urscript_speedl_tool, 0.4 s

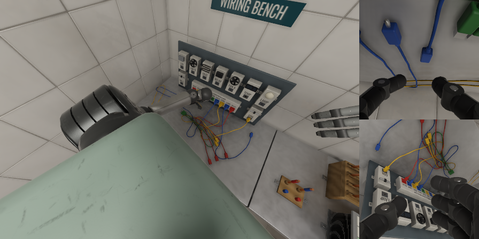R 391 273 161, -25 89 37, -96 -18 -20, 27, tips 0 -23 145, 23 21 146, 0 21 146, -23 21 146. L 22 657 581, -52 73 45, -62 4 -78, 28, tips 0 24 145, 23 -99 133, 0 -22 147, -23 -99 132. Base. Camera 1571, 0 84 54, 100 0 0

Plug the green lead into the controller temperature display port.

speedl(in_tool([0.000, -0.001, 0.000, 0.00, 0.00, 0.00]), a=5) # right
rq_move(201) # right
set_thumb([0.000, 0.000, 0.000]) # right
set_index([0.000, 0.000, 0.000]) # right
set_middle([0.000, 0.000, 0.000]) # right
set_ring([0.000, 0.000, 0.000]) # right
speedl(in_tool([0.013, 0.033, -0.044, 0.16, 0.15, 0.21]), a=5) # left
rq_move(199) # left
set_thumb([0.000, 0.000, 0.000]) # left
set_index([0.000, -0.006, -0.007]) # left
set_middle([0.000, 0.000, 0.000]) # left
set_ring([0.000, 0.000, 0.000]) # left
set_base([0.000, 0.000, 0.000])
